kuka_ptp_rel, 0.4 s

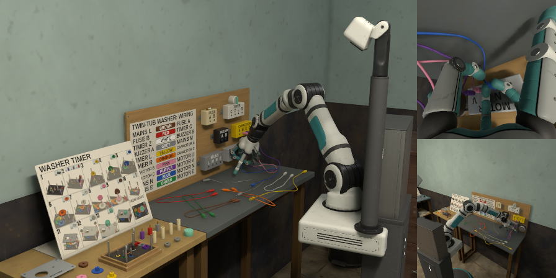R joints 41 36 84 16 27 -46, 646 -464 55, 49 -26 -83, 85 -4 52, 16, tips 0 -17 132, 111 -36 131, 11 12 131, -10 12 131, -110 -35 132. Torso joints 528. Base. Camera -269 1810 721, 42 -88 -22, -90 -43 0

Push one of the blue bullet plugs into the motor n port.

PTP_REL {A1 0.79, A2 -0.38, A3 1.63, A4 8.96, A5 -2.27, A6 -8.60}
GRIP(17.3)
SET_middle({middle_x -1.1, middle_y 1.8, middle_z 0.6})
SET_ring({ring_x -0.2, ring_y 1.8, ring_z 1.5})
